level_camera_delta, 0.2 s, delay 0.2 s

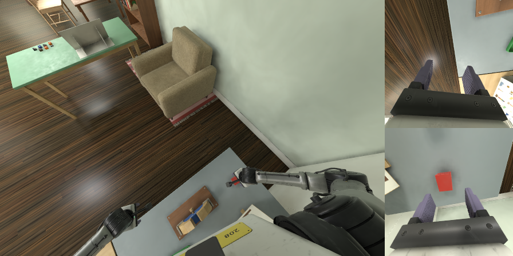R 295 877 42, 0 100 -1, -55 0 84, 64. L -290 779 -133, 0 100 0, 26 0 -97, 64. Base. Camera 1008, 0 91 41, 100 0 0

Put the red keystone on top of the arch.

R499500500 L500500500 B500500475
